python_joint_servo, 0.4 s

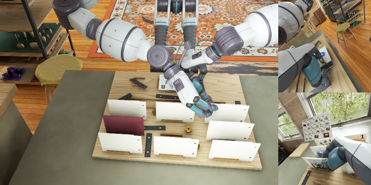R joints 106 34 -91 99 -142 30 -72, 812 121 102, 0 77 -64, 100 0 0, 1, tips 21 46 153, 30 66 154, 6 67 154. L joints 106 52 -92 116 94 -45 -34, 593 55 23, 3 -5 -100, 0 100 -5, 13, tips 24 -34 134, 26 -81 135, 9 -54 93. Torso joints 369. Base. Camera 1431 -30 772, -71 -11 -70, -11 99 -5
right.servo_j([1.852, 0.588, -1.590, 1.722, -2.476, 0.527, -1.261])
right.gripper.move(0.001)
right.move_thumb(0.021, 0.046, 0.153)
right.move_index(0.030, 0.066, 0.154)
right.move_middle(0.006, 0.067, 0.154)
left.servo_j([1.842, 0.900, -1.609, 2.022, 1.639, -0.784, -0.595])
left.gripper.move(0.013)
left.move_thumb(0.024, -0.034, 0.134)
left.move_index(0.026, -0.081, 0.135)
left.move_middle(0.009, -0.054, 0.093)
torso.move(0.369)
base.move(0.000, 0.000, 0.000)

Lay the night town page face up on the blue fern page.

right.servo_j([1.852, 0.589, -1.590, 1.723, -2.476, 0.527, -1.261])
right.gripper.move(0.000)
right.move_thumb(0.022, 0.057, 0.149)
right.move_index(0.030, 0.059, 0.151)
right.move_middle(0.006, 0.062, 0.152)
left.servo_j([1.877, 0.911, -1.574, 2.050, 1.667, -0.829, -0.568])
left.move_middle(0.009, -0.054, 0.092)
